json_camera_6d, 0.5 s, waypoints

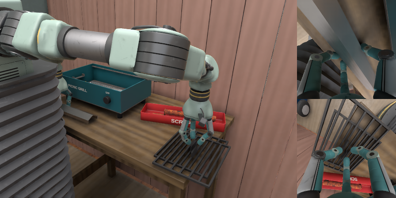R 152 132 774, -2 91 41, -85 -24 47, 26, tips 0 -21 147, 18 11 147, -18 10 146. L -410 42 1075, -3 91 41, 54 -33 77, 48, tips 0 47 146, 13 -20 141, -16 -20 142. Base. Camera 510, 2 -91 -41
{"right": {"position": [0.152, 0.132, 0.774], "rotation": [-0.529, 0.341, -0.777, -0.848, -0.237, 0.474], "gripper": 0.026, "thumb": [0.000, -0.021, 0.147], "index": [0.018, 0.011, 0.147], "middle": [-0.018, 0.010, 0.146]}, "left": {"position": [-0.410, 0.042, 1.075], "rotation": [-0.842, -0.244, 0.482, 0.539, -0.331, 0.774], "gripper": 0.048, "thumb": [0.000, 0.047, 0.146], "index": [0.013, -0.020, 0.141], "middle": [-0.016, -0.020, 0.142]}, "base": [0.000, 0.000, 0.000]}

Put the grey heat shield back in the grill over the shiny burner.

{"right": {"position": [0.152, 0.132, 0.774], "rotation": [-0.522, 0.345, -0.780, -0.853, -0.233, 0.467], "gripper": 0.026, "thumb": [0.000, -0.021, 0.147], "index": [0.019, 0.011, 0.147], "middle": [-0.018, 0.011, 0.146]}, "left": {"position": [-0.405, -0.063, 1.029], "rotation": [-0.847, -0.237, 0.475, 0.531, -0.339, 0.777], "gripper": 0.033, "thumb": [0.000, 0.005, 0.131], "index": [0.007, 0.011, 0.131], "middle": [-0.009, 0.010, 0.132]}, "base": [0.001, 0.000, -0.001]}
